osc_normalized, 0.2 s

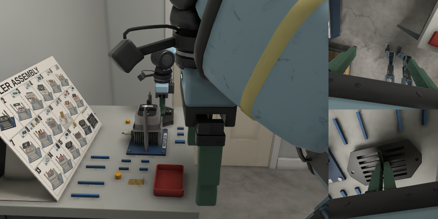R 468 -442 35, 1 0 -100, -4 -100 0, 5. L 411 287 282, 0 0 -100, 0 -100 0, 110. Base. Camera 452 575 471, 1 -92 -39, -100 -1 0

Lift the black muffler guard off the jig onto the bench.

[0.001, 0.000, -0.003, 0.000, 0.000, 0.000, 0.60, 0.000, 0.000, 0.000, 0.000, 0.000, 0.000, -1.00, 0.000, 0.000, 0.000]
